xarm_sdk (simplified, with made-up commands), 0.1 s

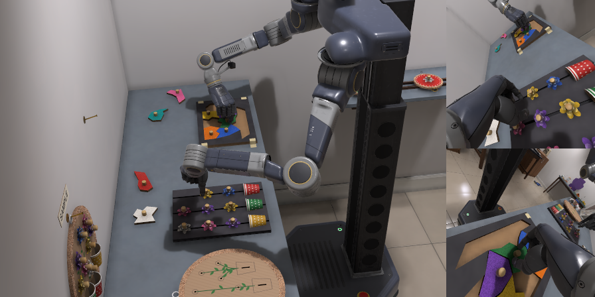R 374 -297 810, 1 2 -100, -47 88 1, 12, tips 15 27 125, 15 65 126, 7 44 67, -10 42 59, -21 40 53. L 494 167 860, 0 0 -100, -12 99 0, 13, tips 15 -27 124, 15 -67 125, 6 -44 74, -10 -40 66, -21 -39 60. Base. Camera 457 1503 1992, -3 -80 -59, -99 8 -6
right.set_servo_cartesian([373.8, -296.9, 809.7, 179.6, 1.1, -151.8])
right.set_gripper_position(108)
right.move_thumb(15.3, 26.9, 124.6)
right.move_index(14.9, 64.5, 125.8)
right.move_middle(6.9, 43.8, 66.8)
right.move_ring(-10.2, 42.4, 58.8)
right.move_little(-21.5, 39.6, 53.1)
left.set_servo_cartesian([493.6, 167.2, 859.5, 179.9, -0.2, -173.0])
left.set_gripper_position(115)
left.move_thumb(15.0, -27.3, 124.4)
left.move_index(14.9, -66.9, 125.2)
left.move_middle(6.3, -43.7, 73.9)
left.move_ring(-10.1, -40.1, 66.0)
left.move_little(-21.1, -39.4, 59.6)
base.move(0.0, 0.0, 0.0)

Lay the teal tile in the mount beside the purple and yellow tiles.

right.set_servo_cartesian([374.1, -296.6, 811.4, 179.6, 1.1, -151.8])
right.set_gripper_position(128)
right.move_thumb(15.4, 26.5, 124.6)
right.move_index(14.6, 66.8, 125.8)
right.move_middle(5.9, 44.3, 70.8)
right.move_ring(-10.3, 41.5, 62.5)
right.move_little(-20.9, 38.9, 56.8)
left.set_servo_cartesian([493.6, 167.4, 859.4, 180.0, -0.3, -173.0])
left.set_gripper_position(109)
left.move_thumb(14.8, -27.6, 124.4)
left.move_index(14.8, -66.9, 125.6)
left.move_middle(6.4, -43.7, 73.8)
left.move_ring(-10.1, -40.0, 66.0)
left.move_little(-20.7, -39.4, 59.8)
